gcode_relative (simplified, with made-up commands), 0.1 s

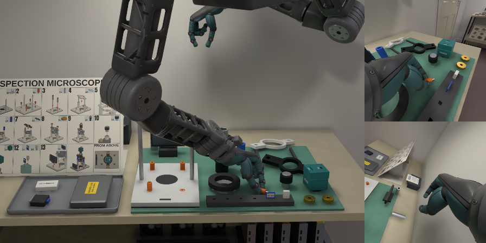R 379 -308 349, 0 1 -100, 91 42 0, 13, tips 15 27 124, 15 67 125, 6 43 74, -10 40 66. L 24 -111 23, -50 -5 -87, -11 99 0, 1, tips 15 -34 125, 16 -57 125, 6 -44 66, -10 -41 57. Base. Camera -635 1030 701, 59 -72 -35, -77 -63 -1

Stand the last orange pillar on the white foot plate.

T1 G91 G1 X0.0 Y0.0 Z0.0 A0.0 B0.0 C0.0 S13.2
T2 G91 G1 X2.1 Y0.5 Z10.4 A-0.1 B-0.7 C0.0 S0.0
T2 M100 (index) 0.2 -1.8 0.6
